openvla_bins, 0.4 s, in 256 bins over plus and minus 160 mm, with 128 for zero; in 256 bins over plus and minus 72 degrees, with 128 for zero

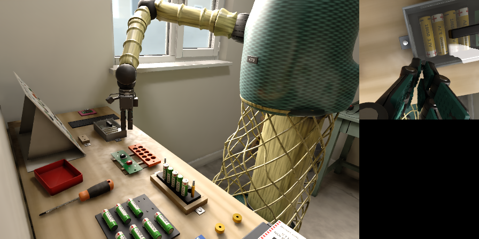R -239 26 1027, -8 93 37, -17 -38 91, 7. Base. Camera 484, 6 -92 -38

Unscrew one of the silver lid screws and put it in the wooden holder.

124 125 134 134 57 99 0 128 128 128
